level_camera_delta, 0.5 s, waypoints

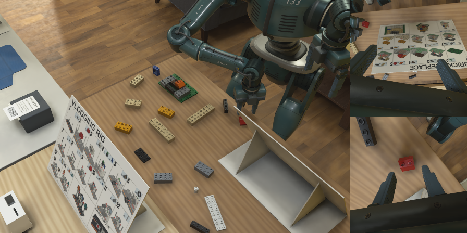R 271 1079 1027, 0 100 0, 99 0 12, 47. L 406 724 811, 0 100 0, 33 0 -95, 110. Base. Camera 1144, 0 73 68, 100 0 0

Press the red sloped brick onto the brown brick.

R497534500500501500500 B500500500
